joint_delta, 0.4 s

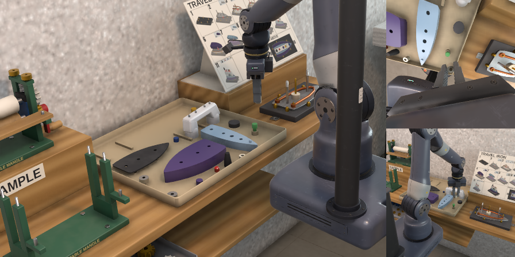R joints 9 16 109 1 55 -48, 384 -50 123, 0 1 -100, 62 -79 -1, 17. Torso joints 512. Base. Camera -758 1189 850, 68 -59 -44, -68 -73 -8

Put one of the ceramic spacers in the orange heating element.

R641551400492548382495 B500500500
